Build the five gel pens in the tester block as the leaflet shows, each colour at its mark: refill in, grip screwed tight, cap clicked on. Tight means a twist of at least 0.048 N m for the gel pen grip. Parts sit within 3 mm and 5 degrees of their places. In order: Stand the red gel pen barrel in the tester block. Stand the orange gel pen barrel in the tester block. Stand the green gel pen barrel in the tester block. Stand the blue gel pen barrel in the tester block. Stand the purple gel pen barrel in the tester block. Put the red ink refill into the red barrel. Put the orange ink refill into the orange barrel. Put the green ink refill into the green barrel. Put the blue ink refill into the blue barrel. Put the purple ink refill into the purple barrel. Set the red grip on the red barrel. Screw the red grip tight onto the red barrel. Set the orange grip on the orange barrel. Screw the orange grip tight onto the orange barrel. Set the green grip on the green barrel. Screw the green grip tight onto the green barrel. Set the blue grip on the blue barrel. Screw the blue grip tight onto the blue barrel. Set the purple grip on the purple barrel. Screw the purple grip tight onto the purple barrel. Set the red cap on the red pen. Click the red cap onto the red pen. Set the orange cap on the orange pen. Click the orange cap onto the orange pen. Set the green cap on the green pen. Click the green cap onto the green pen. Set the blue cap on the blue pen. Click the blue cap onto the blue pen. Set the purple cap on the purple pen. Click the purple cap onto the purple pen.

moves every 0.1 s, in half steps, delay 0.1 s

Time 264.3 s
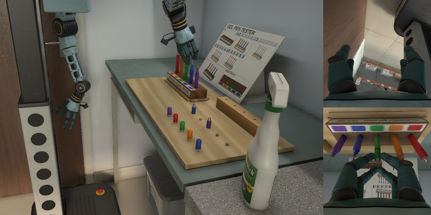C523 R535565529541591505489500599009t518489631i519514631m481507630r481495630e508491456 L377670586449586492555525420112t519566631i519434631m481434631r481566631e387549598

R494498487497660497500r500511494e508530598
R489498488499660499500e502530592
R486498491497658500500e497532583
R483498493497658500500e492532572
R482498495497658500500e489532556
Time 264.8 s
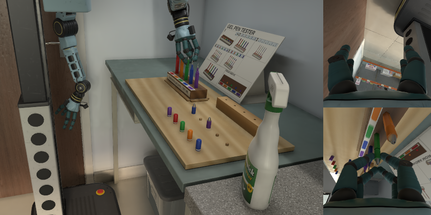C523 R534565526526591468578500562009t518489631i519513631m481507630r481496630e508496471 L378670586449586492555525420112t519566631i519434631m481434631r481566631e387549598

R483498496499658499500e489530542
R483500499499658499500e490528528
R483500502500656500500e492524510
R484500503500656500500e495522488
R488500505500656500500e496522466
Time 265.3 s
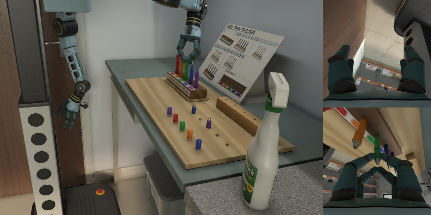C523 R530565526482591462590500457009t518489631i519513631m481507630r481496630e506502479 L377670586449586492555525420112t519566631i519434631m481434631r481566631e387549598

R491500508500658500500e497524446
R494500508499644501500
R495498507499618501500
R497498503499568501500t500504498i500493497m500494497r500506497
R499498499500508500500t500501500i500500499m500499500r500499500
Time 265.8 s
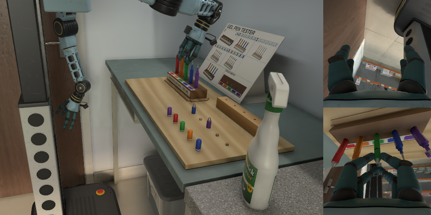C523 R528565529458591498503500400009t518489631i519513631m481507630r481496630e505507468 L378670586449586492555525420112t519566631i519434631m481434631r481566631e387549598

R499498496500450500500t500498500i500502500m500502500r500498500
R502498493501404499500t500496500i500504500m500504500r500496500
R503498492500376500500t500493499i500507500m500509500r500490500
R506498492500362500500i500506500e504474561
R507498493499356499500t500498500i500501500m500507501r500492501e503474545
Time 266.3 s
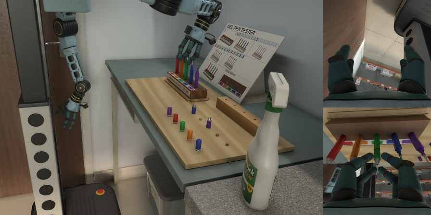C523 R528566528461591484538500408017t518484631i519518631m481511630r481491630e506506475 L378670586449586492555525420112t519566631i519434631m481434631r481566631e387549598

R507498493499356499500i500498500e504474526
R507498493499356499500r500497500e505478506
R507498496500356500500m500501500e508478490
R509498498499356501500r500499500e508476476
R507498499499356501500e509474462
